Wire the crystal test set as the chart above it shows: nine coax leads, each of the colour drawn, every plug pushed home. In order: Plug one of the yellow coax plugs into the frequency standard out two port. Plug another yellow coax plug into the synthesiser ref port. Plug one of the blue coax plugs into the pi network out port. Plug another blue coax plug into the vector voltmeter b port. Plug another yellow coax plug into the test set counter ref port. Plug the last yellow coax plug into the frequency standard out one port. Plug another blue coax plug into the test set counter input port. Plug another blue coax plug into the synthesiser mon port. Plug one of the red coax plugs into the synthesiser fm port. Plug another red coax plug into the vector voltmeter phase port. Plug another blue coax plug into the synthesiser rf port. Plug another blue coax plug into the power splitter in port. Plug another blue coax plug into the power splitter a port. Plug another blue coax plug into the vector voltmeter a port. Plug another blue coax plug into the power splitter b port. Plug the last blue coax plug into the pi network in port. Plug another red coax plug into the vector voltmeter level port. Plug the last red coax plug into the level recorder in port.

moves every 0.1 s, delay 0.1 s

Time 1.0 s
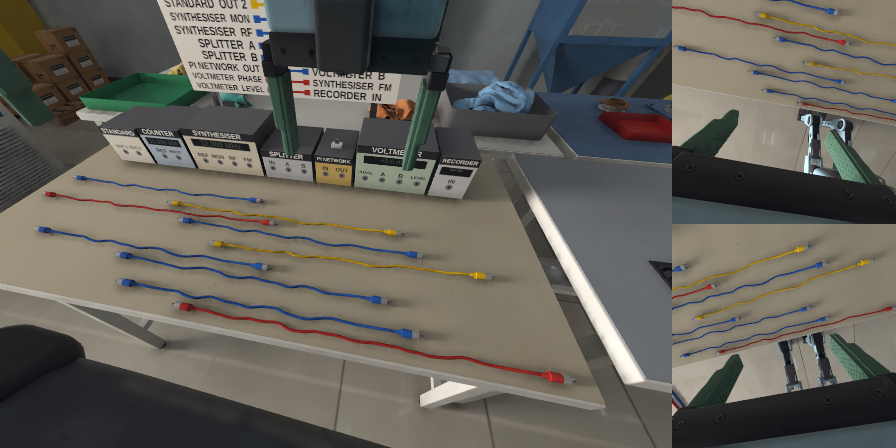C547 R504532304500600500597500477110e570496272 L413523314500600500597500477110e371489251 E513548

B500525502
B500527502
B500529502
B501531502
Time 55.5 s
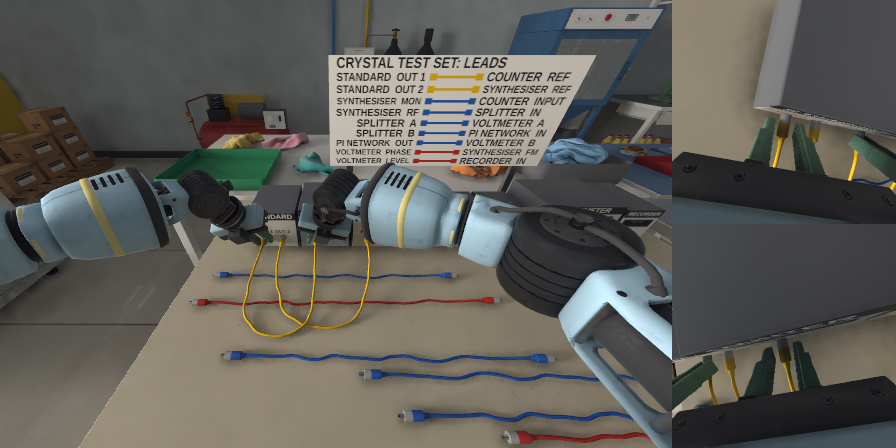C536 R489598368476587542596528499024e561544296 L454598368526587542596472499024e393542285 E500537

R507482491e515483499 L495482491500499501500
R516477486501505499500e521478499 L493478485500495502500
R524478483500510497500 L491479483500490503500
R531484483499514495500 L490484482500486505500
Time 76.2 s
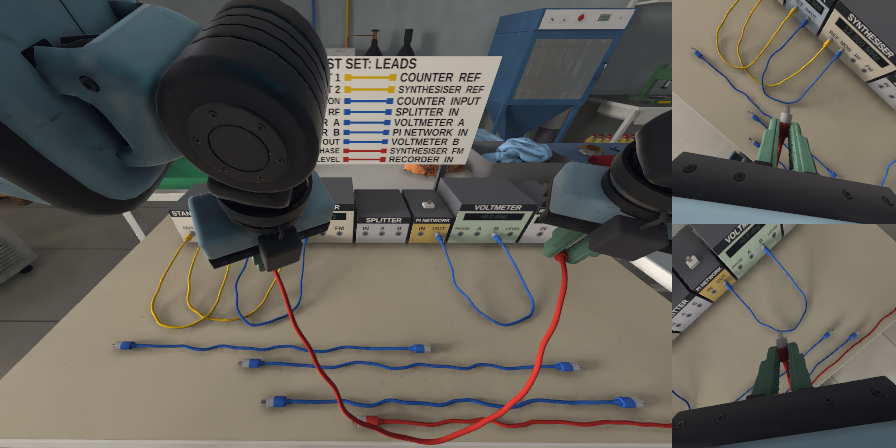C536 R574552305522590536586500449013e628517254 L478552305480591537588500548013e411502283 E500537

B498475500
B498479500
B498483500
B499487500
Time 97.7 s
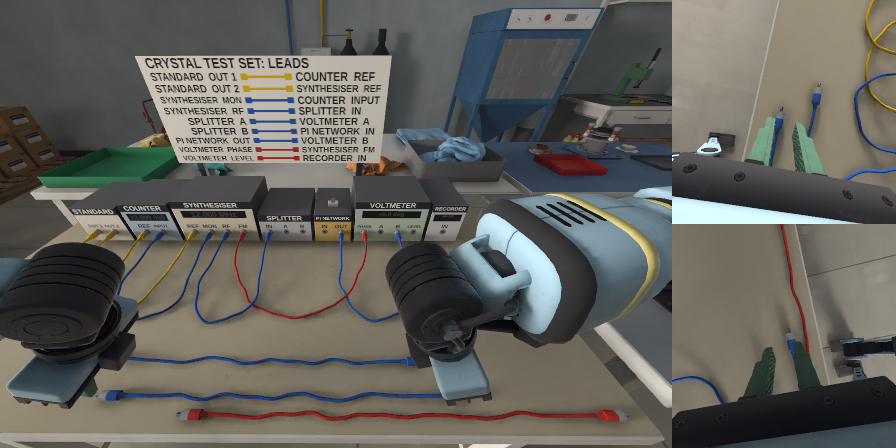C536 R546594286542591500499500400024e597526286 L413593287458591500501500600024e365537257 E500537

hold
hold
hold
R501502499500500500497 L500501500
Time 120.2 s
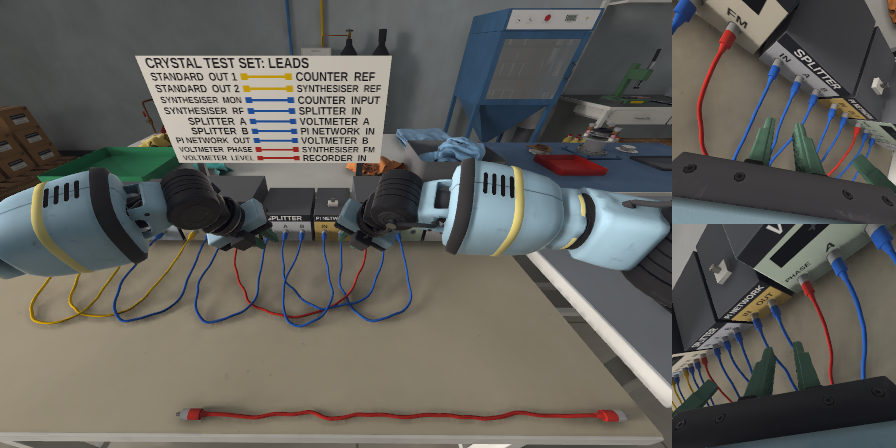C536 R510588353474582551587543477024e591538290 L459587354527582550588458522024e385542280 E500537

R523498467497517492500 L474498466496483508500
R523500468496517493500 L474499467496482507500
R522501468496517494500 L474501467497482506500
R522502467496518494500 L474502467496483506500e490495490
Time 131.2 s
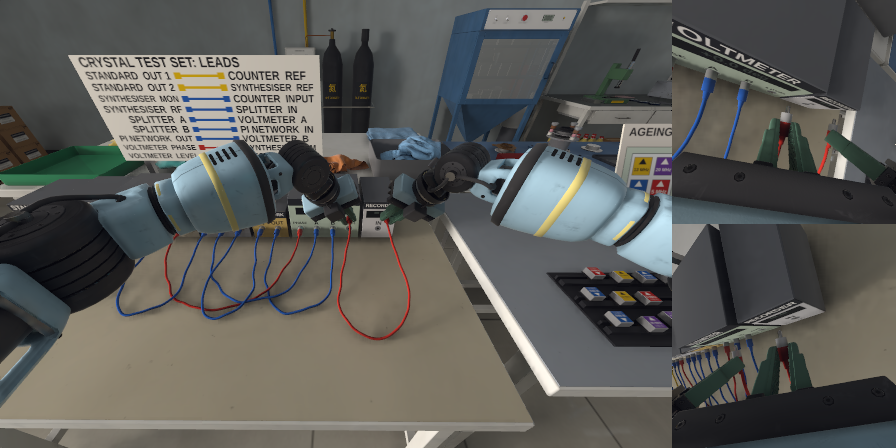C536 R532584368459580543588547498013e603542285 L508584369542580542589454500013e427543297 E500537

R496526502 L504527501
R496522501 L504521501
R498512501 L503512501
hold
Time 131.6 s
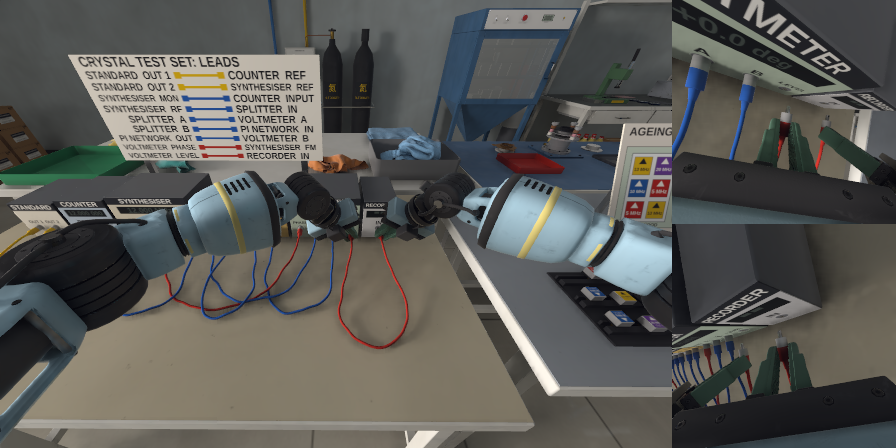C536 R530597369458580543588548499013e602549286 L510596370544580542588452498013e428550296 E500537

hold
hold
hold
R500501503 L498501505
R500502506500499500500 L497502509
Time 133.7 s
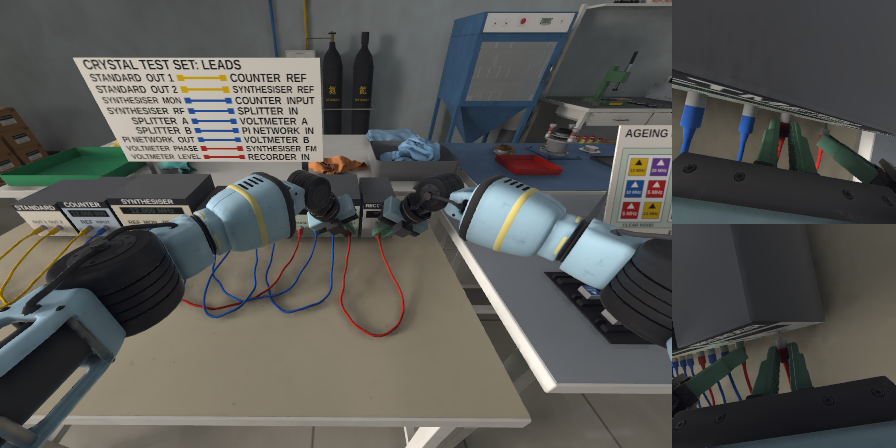C536 R530599376457582539588547499013e594551291 L509598379543581539588453500013e439553299 E500537

L501501507
L501501502e489496500
L500500498
L500499497
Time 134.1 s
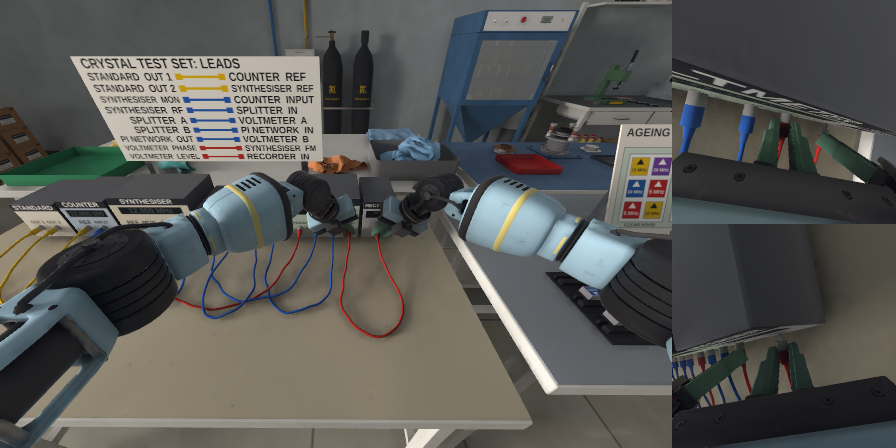C536 R530599376457581539588547499014e594551290 L509598378543580541588453500013e436552298 E500537

hold
hold
hold
R500498504
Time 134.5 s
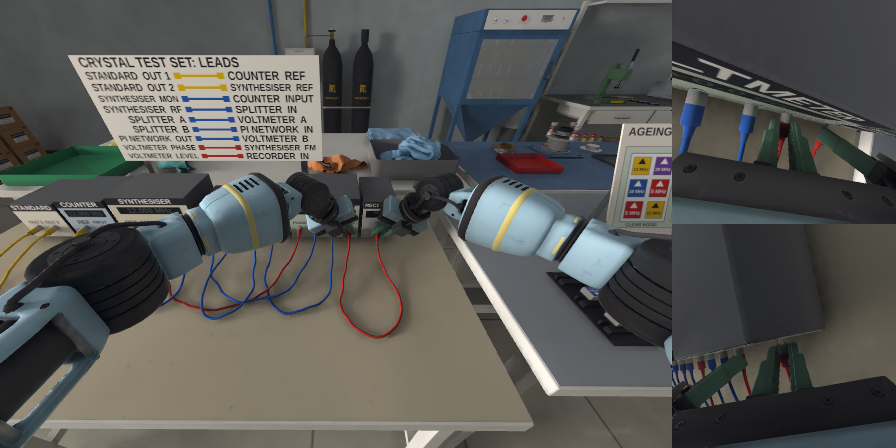C536 R530600376457581540588547499013e594551290 L509598377543580542588453499013e434551297 E500537

R500497497e510495496 L500499497
R499496490e513494495
R498495483e515496493
R498496482e513496494
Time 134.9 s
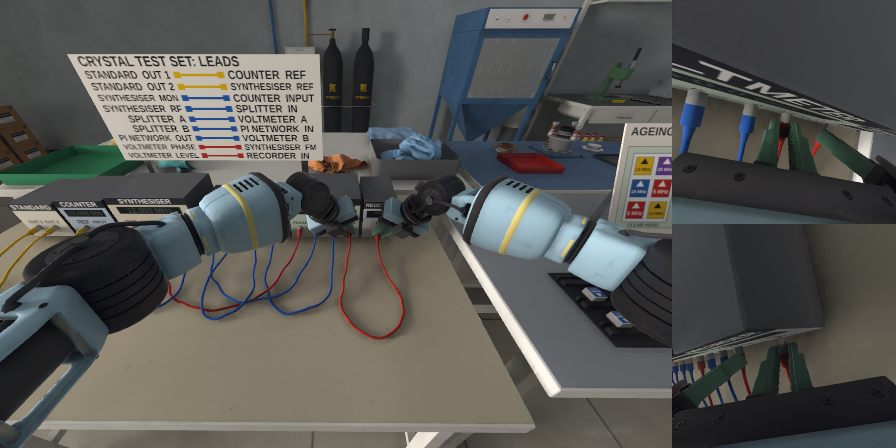C536 R530599374457580542588548499013e597550288 L509598377544580542588452499013e434551296 E500537

R497498485
R497499490
hold
hold
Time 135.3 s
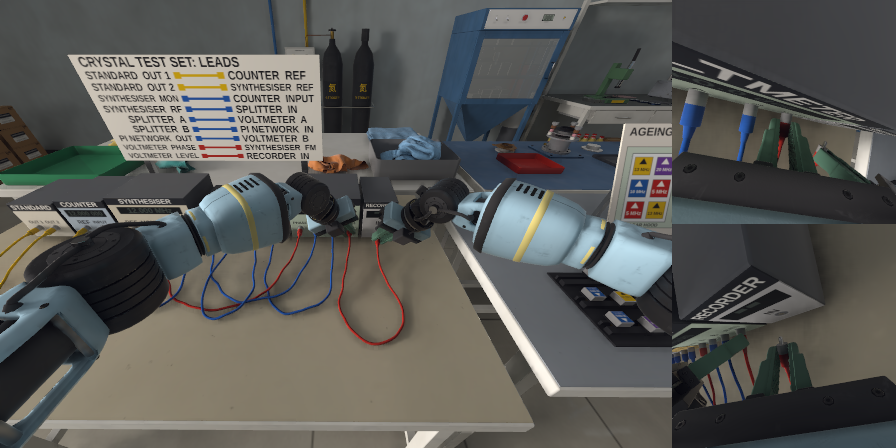C536 R529598368457580543588548499013e601549286 L509598377544580542588452499013e434551297 E500537

R500499500
L500499497
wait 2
R499499499
hold
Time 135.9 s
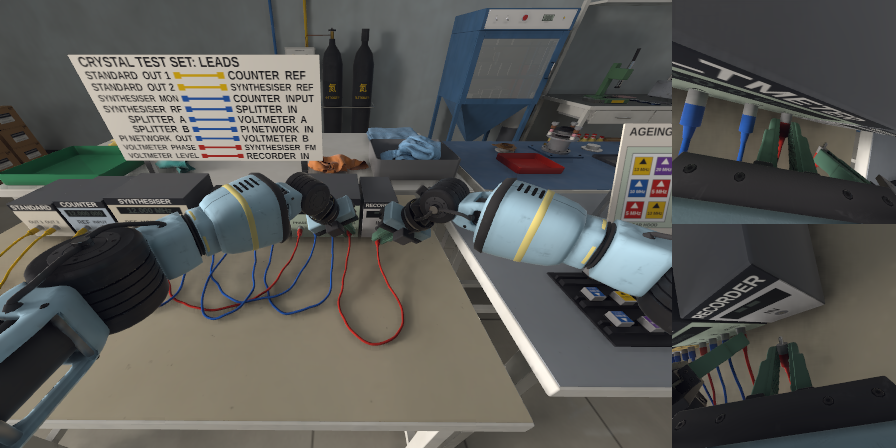C536 R529598368457580543588548499013e601549286 L509598377543580542588452499013e434551297 E500537

hold
hold
R501500504
R502500508
R503501510
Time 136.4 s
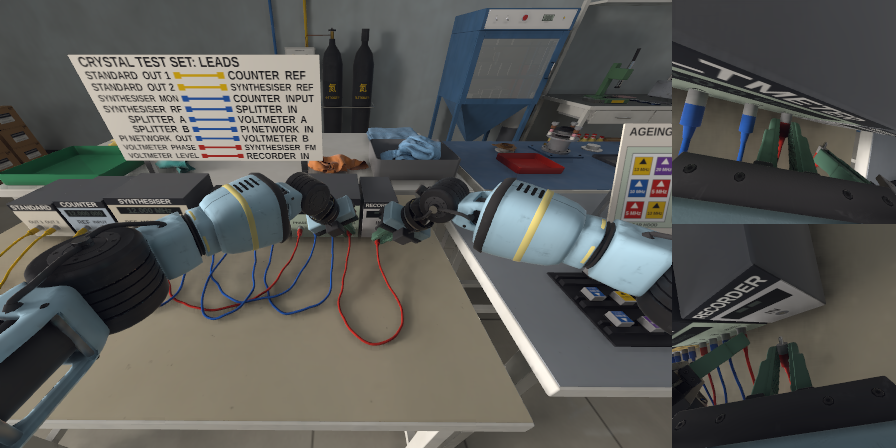C536 R529598369457580543588548499013e601549286 L509598377543580542588452499013e434551297 E500537

R503501510
R502501509
R502500509
R501500509
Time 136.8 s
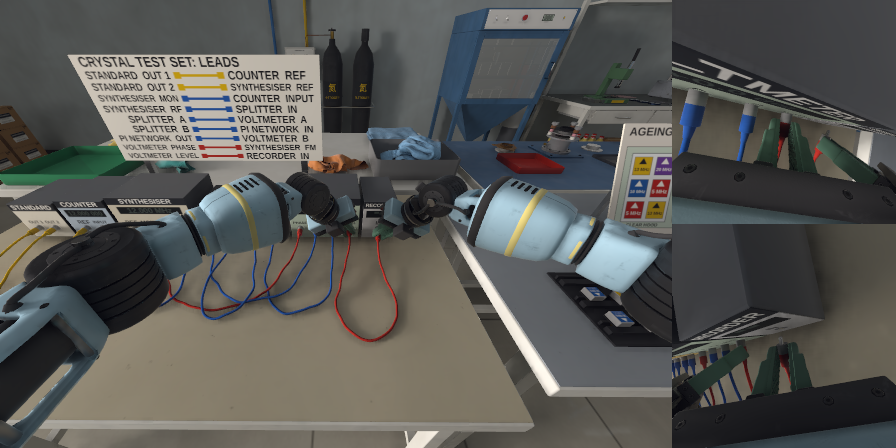C536 R530599373457580542588548499013e598550287 L509598377543580542588452499013e434551297 E500537

R500500509
R500500510
R500499512
R500498515
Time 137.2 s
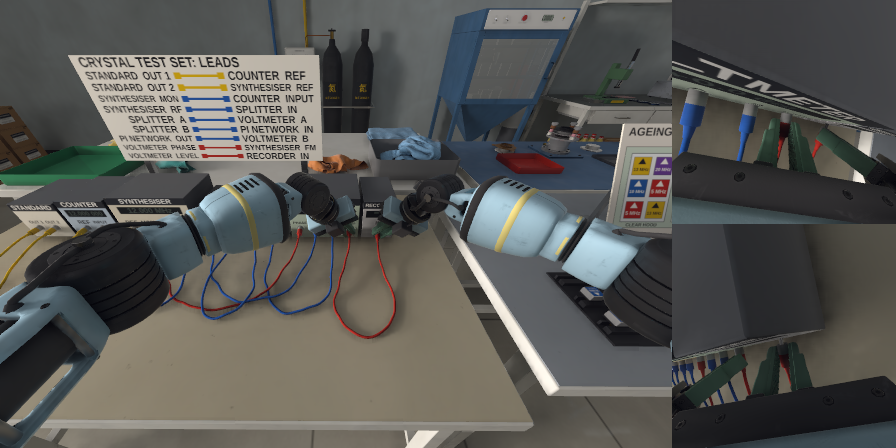C536 R530600376457581540588547499013e594551289 L509598377543580542588452499013e434551297 E500537

R500498518503502501500
R500498517
hold
hold
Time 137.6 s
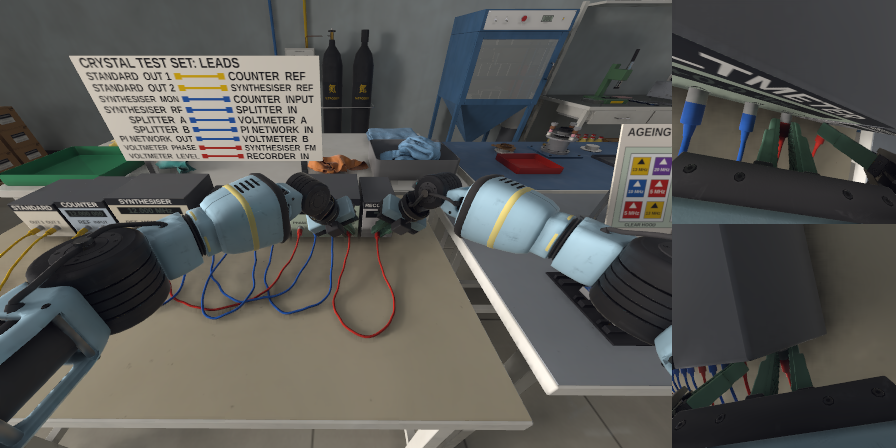C536 R530600378457581539588548499013e591551291 L509598378543580542588453500013e434552297 E500537

hold
hold
R500498507
R500498501
R499498495
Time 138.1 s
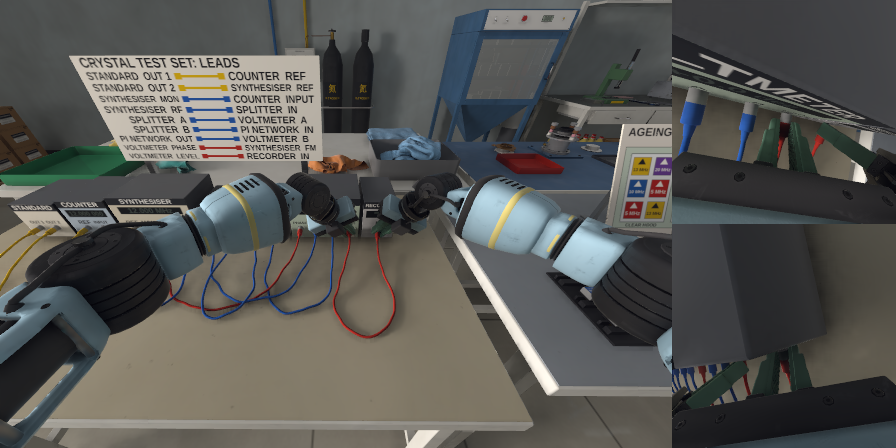C536 R530600378457581541588548498013e592551290 L509598377543580542588452499013e434552297 E500537

R498498489
R497497484
R497497486
R497498492
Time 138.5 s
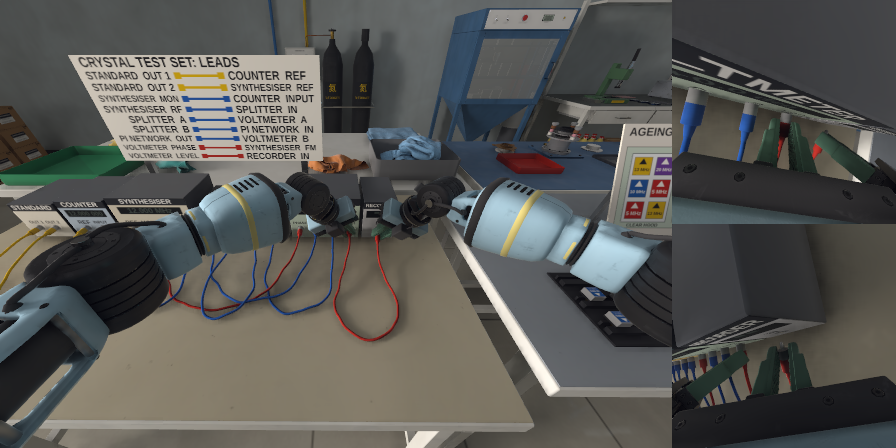C536 R529599374457579543588548499013e597551288 L509598377543580542588452499013e434551297 E500537

R499500497
hold
hold
L500499499
L500500500500500500511
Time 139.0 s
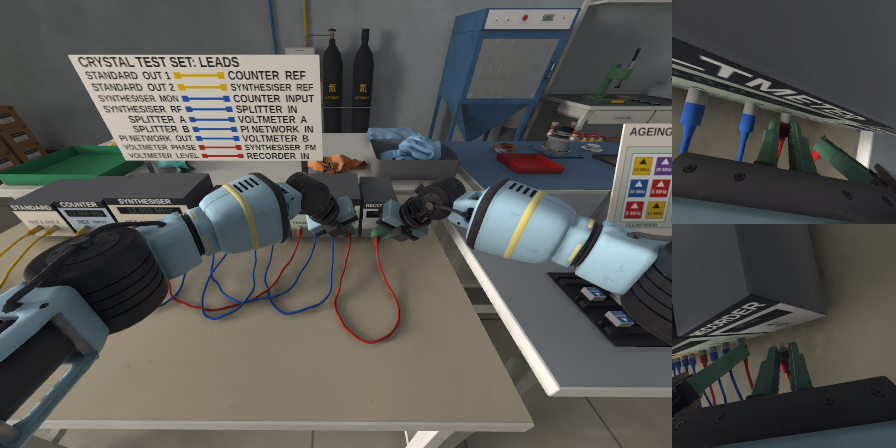C536 R529599372457580543588548499013e598550287 L509598377543580542588452499013e434551297 E500537

hold
hold
hold
L499498500
L495492496
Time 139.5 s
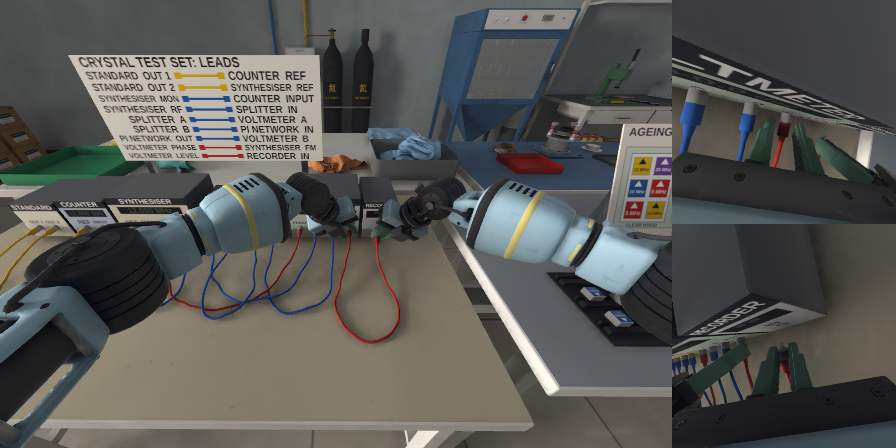C536 R529599372457580543588548499013e598550287 L509598377543580542588452499024e434551297 E500537

R500499499500500499500 L490484491500500501500
R501499495498499496500 L482480485500500504500
R503499490496498493500 L475479480500499507500
R505499483494498489500 L467480475499498511500
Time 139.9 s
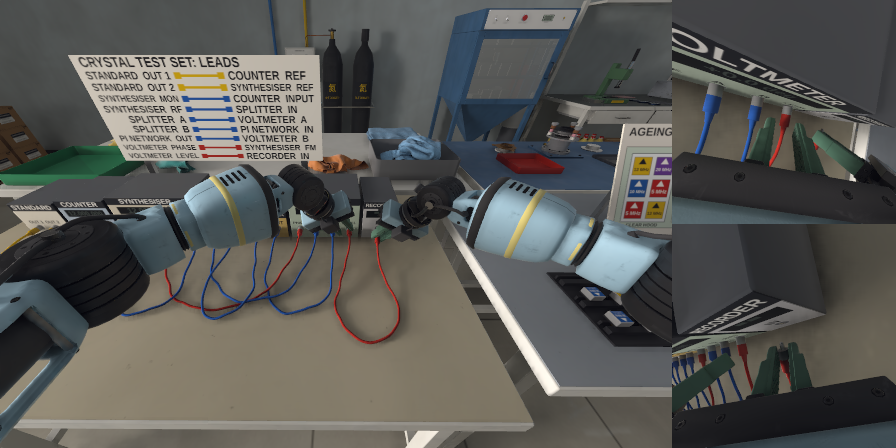C536 R529599371459581542589546499013e598549288 L505592373541581542589455499024e427548297 E500537

R507499478492498485500 L461482472499497514500e469472493
R508502478490499484500 L458482471499497513500
R507504481490499484500 L458482471499497512500
R507508486490499483500 L458483471499496511500
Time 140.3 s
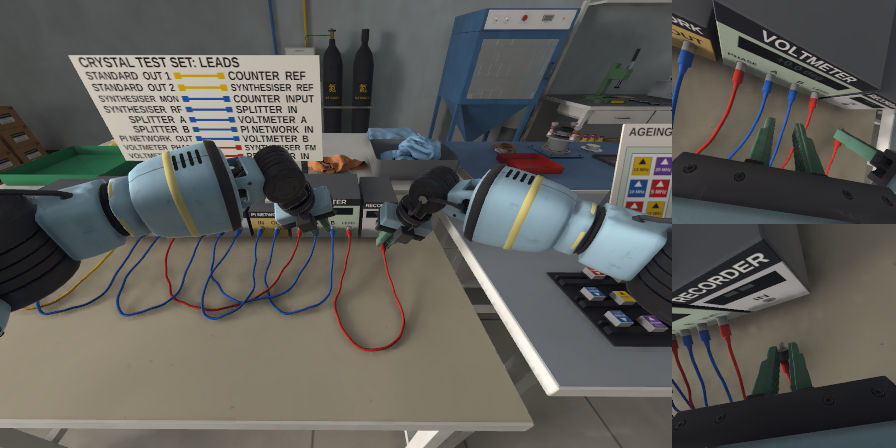C536 R532599363475592531596527497013e596544289 L489584362525587543596471503024e413537294 E500537

R507511490490500484500 L458483471499496510500
R505513493492500488500 L458483471498497510500e470483483
R503513495494500491500 L459483471498497509500e474482483
R502513498 L459482471498497509500e473485481
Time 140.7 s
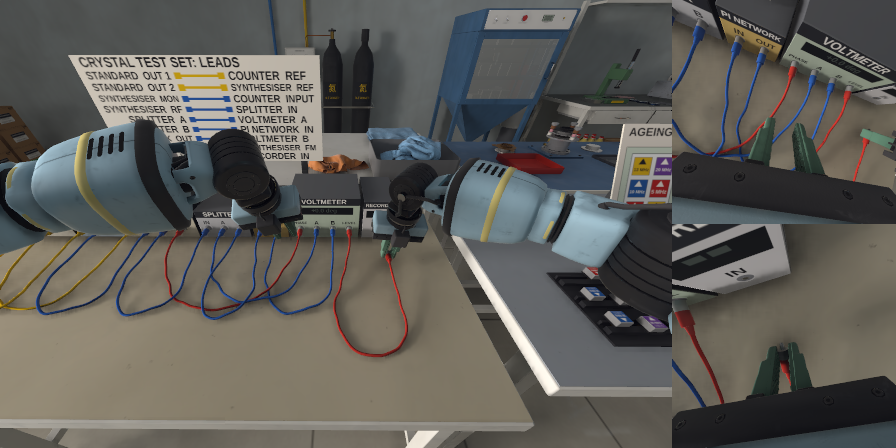C536 R535603358496598517600505495013e588541292 L471576349509590544599486508024e399530287 E500537

R501512499499500498500 L460483472498497509500e476486481
R501507500 L468486477499497507500
R500502500500500500511 L477491484499498505500
L488496492499499503500
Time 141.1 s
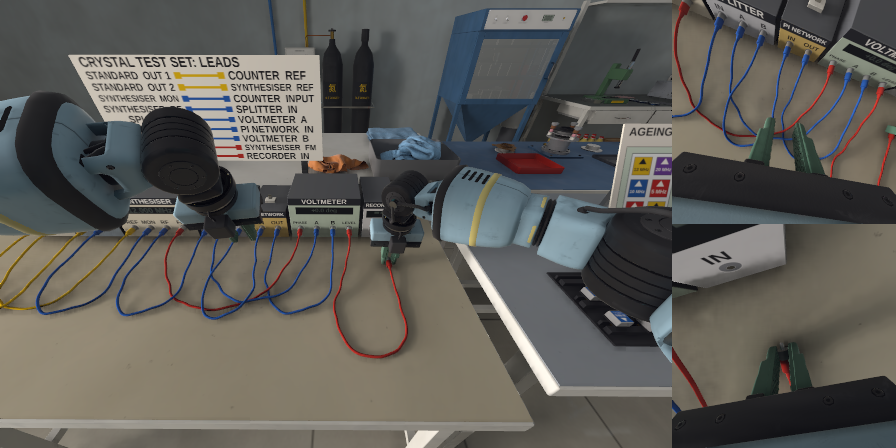C536 R535608358501599514600500495013e585543293 L454569338497590543599497513024e388524279 E500537

hold
hold
R501501500e500496500
R501493500
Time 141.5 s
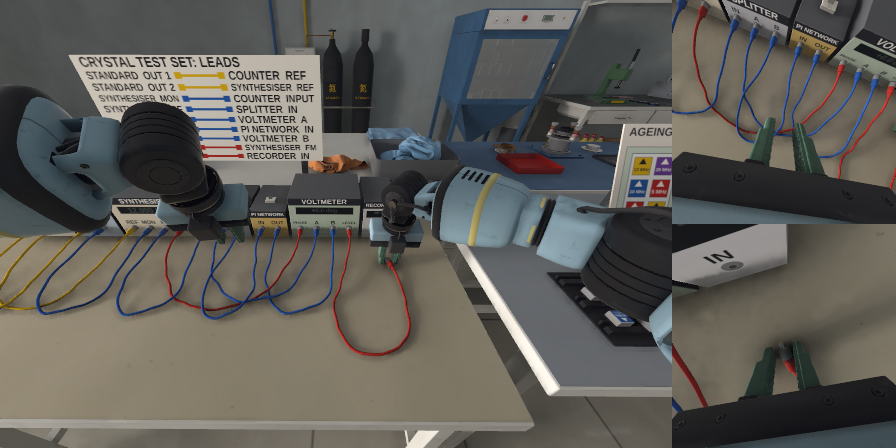C536 R535608357500599514600500495024e585543293 L451568335494591542599500514024e386523278 E500537

R501484500502500500500
R500479498507500500500 L500499500
R500478496512501500500
R500480494515500500500
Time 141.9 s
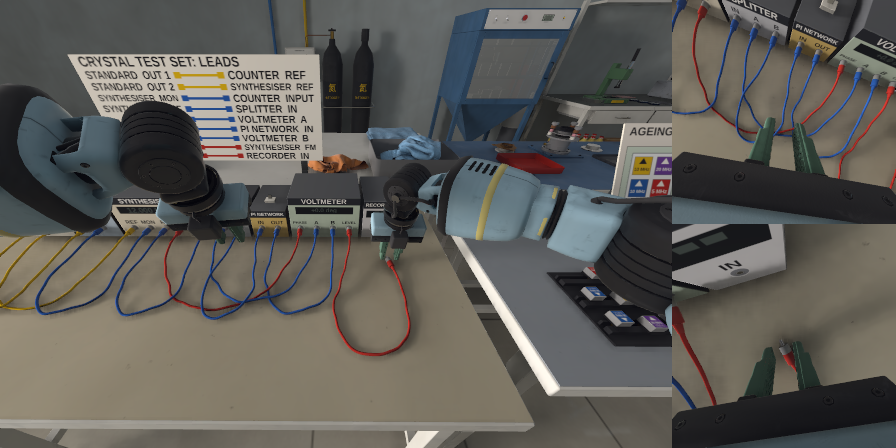C536 R535602357501598518600500495024e587538292 L451568335494591542599500514024e387523278 E500537

R500482494516500500500
R500486495512500499500
R500491496508500499500
R499495498504500500500
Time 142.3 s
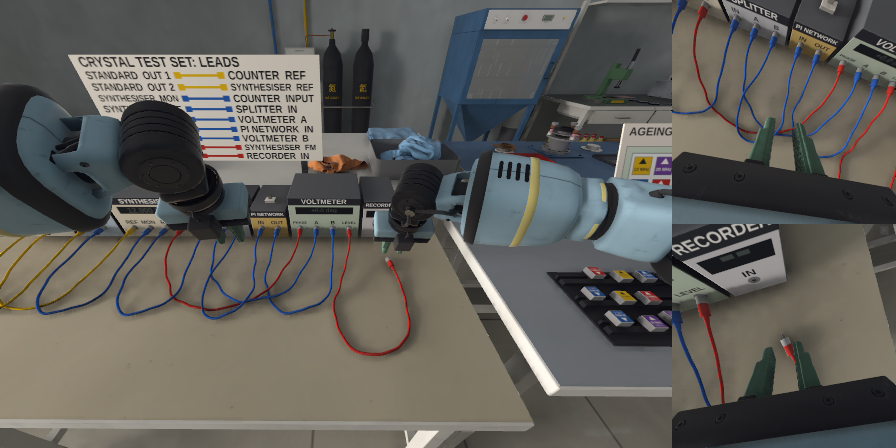C536 R535594354502592539600500495024e595533288 L451568335494591542599500514024e386523278 E500537

hold
hold
R500501500500500500500
hold
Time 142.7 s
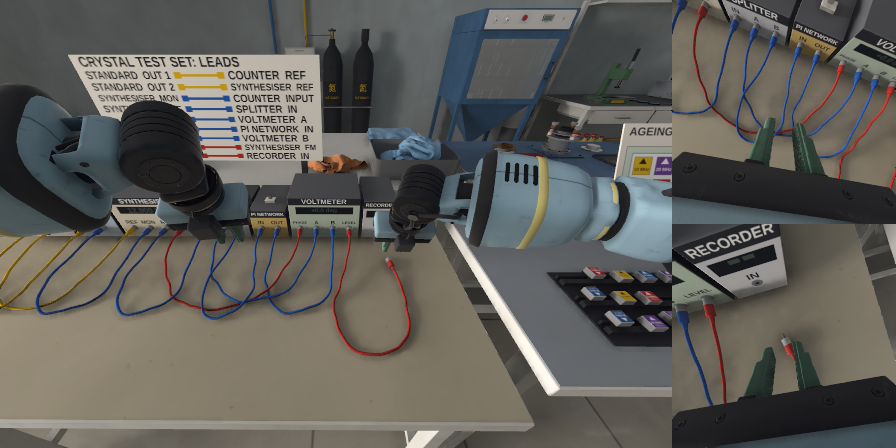C536 R535593354502591542600500495024e596532288 L451568335494591542599500514024e386523278 E500537

R500501500500499500500
R501504500500496500500
R502508500500493500500
R503514500500488500500
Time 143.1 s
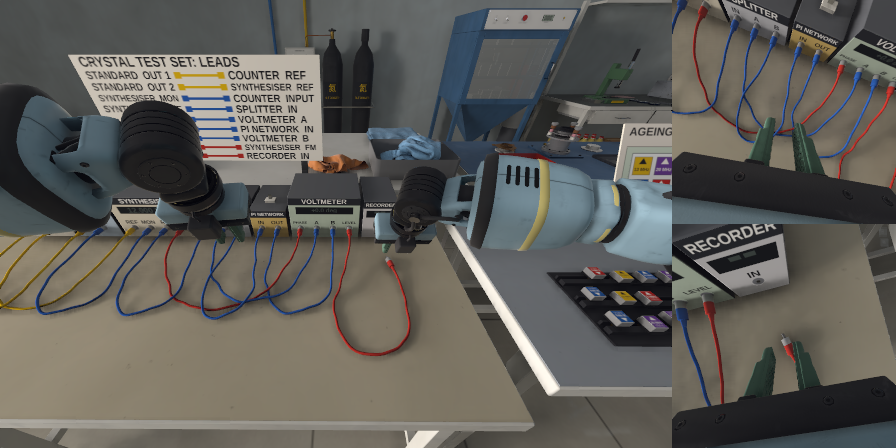C536 R535594354500591542600500499024e597533288 L451568335494591542599500514024e387523278 E500537

R503518501500485500500
R502519501500487500500
R501519500500490500500
R501519500
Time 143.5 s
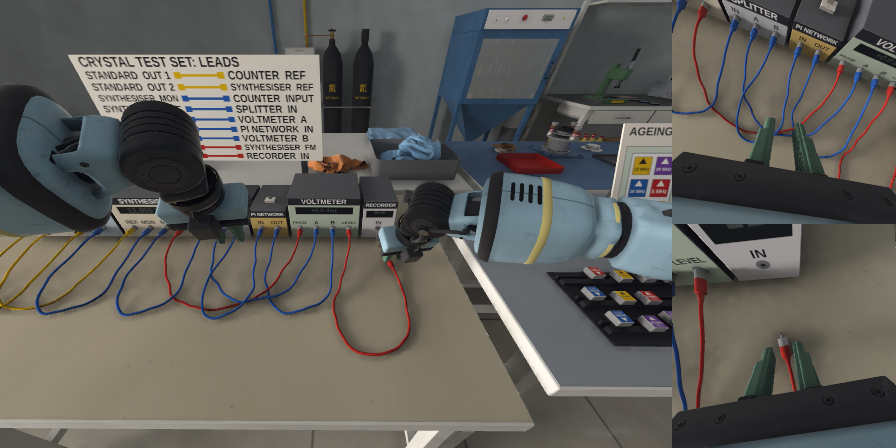C536 R536602354492591541598500518024e600537286 L451568335494591542599500514024e386523278 E500537

R501517500
R500510500
hold
R500503500500500500476
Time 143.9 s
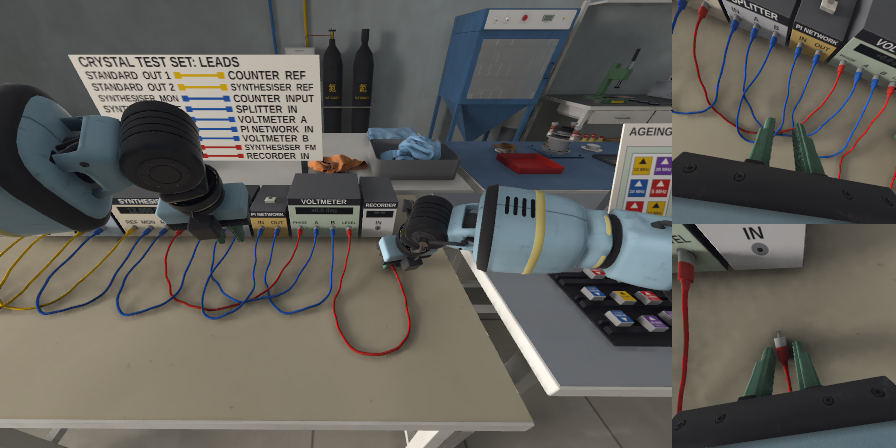C536 R536607354491590542598500521024e601541286 L451568335494591542599500514024e386523278 E500537

hold
hold
hold
R498498501
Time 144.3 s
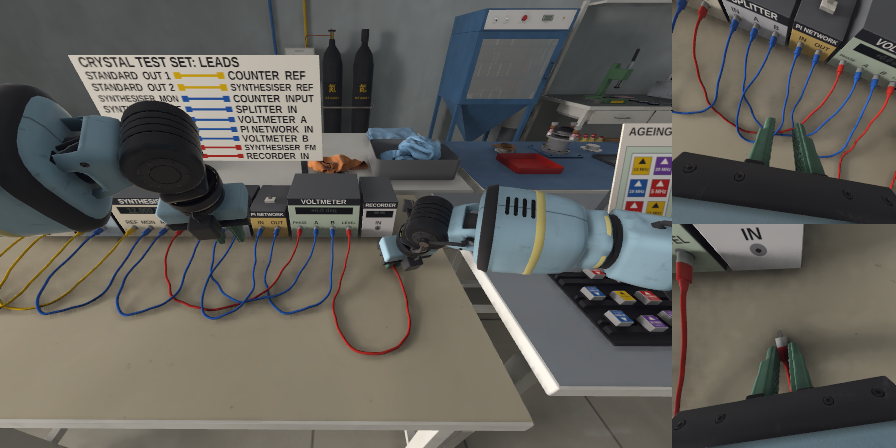C536 R537607354491590542598500521013e601541286 L451568335494591542599500514024e386523278 E500537

R497490503499501501500
R495480509499504503500
R493476514499507504500
R491481520499509505500e485491506
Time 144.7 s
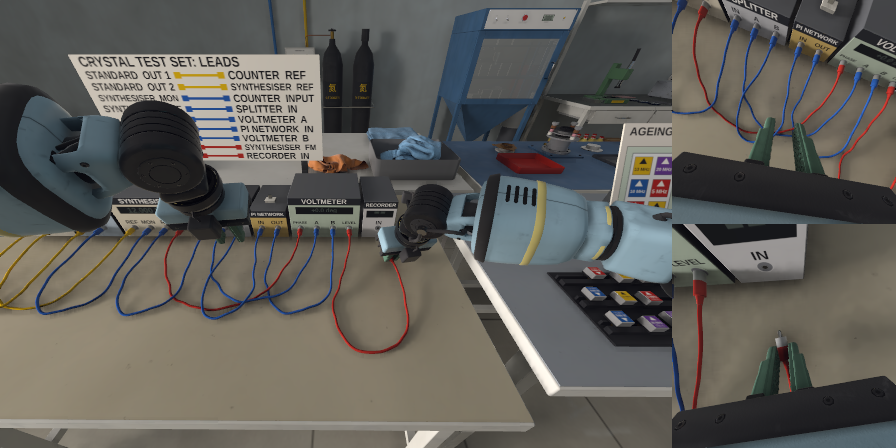C536 R535601357490591541599503517013e600539287 L451568335494591542599500514024e386523278 E500537

R489492524500510506500
R489500524500510507500
R491503520500508506500
R495501513500506504500
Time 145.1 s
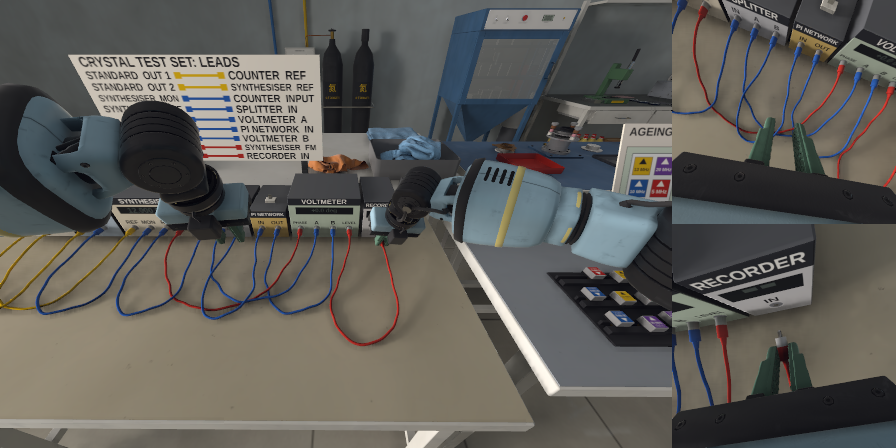C536 R531598367488590542599512502013e592538290 L451568335494591542599500514024e387523278 E500537

hold
R499500501
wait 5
R500501500
hold
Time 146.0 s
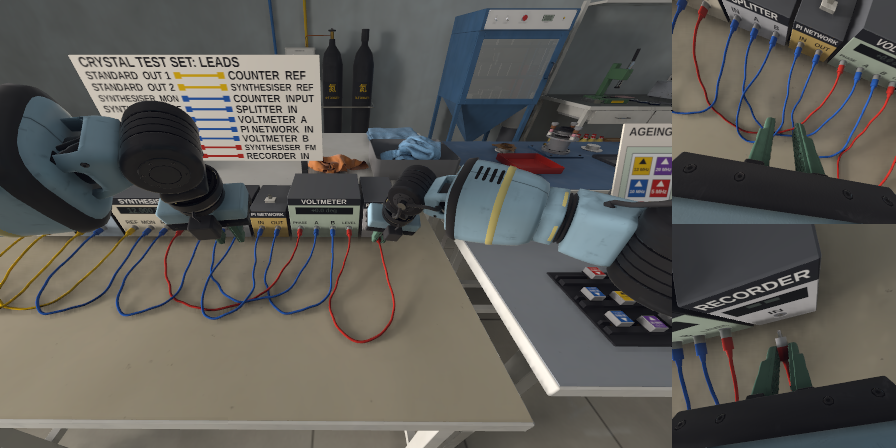C536 R530599369488590542599514499013e590540291 L451568335494591542599500514024e386523278 E500537

hold
hold
R502499504
R504499508
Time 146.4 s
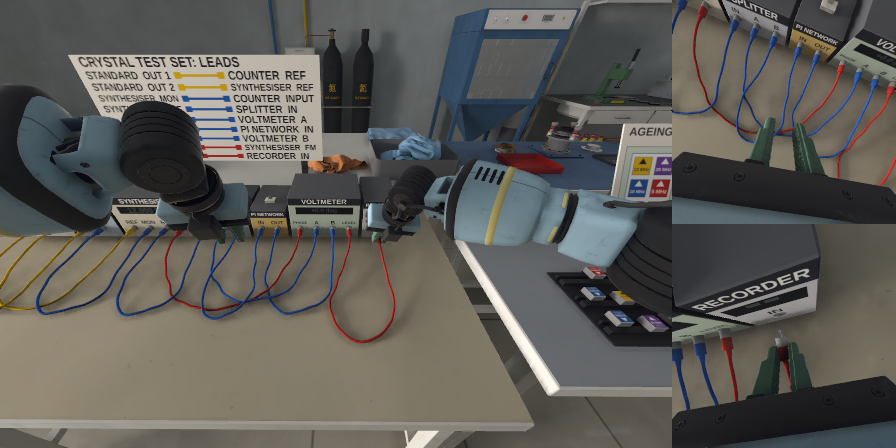C536 R530599369488590542599514499013e590540291 L451568335494591542599500514024e386523278 E500537

R504500509
R502500508
R501500508
R500500508
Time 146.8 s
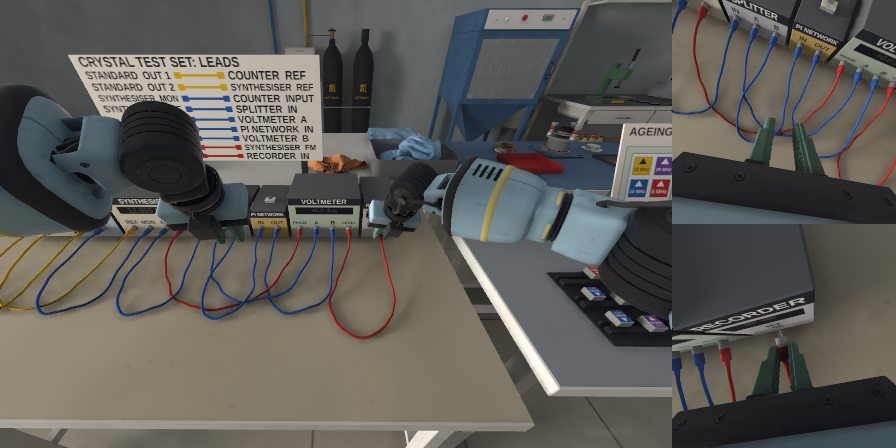C536 R531599373487590542599514499013e588540292 L451568335494591542599500514024e386523278 E500537

R500501509
R500502509
R501502508
hold
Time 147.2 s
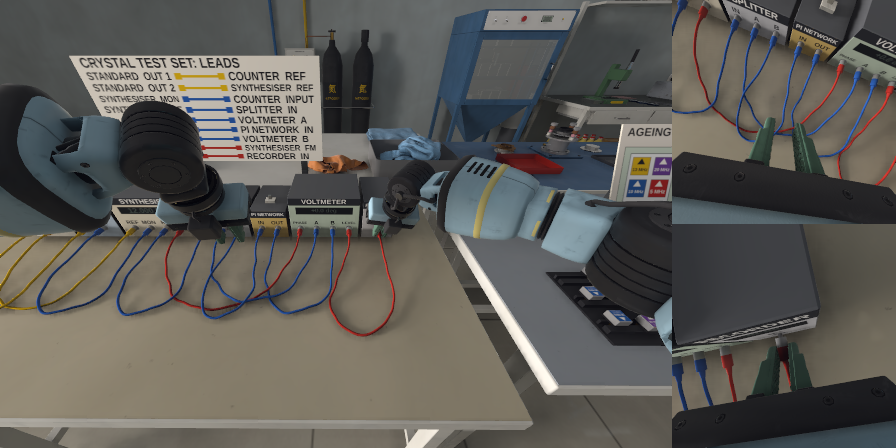C536 R531599375487590541599514499013e585541293 L451568336494591542599500514024e386523278 E500537

hold
R501503511
R500503515
R500504514
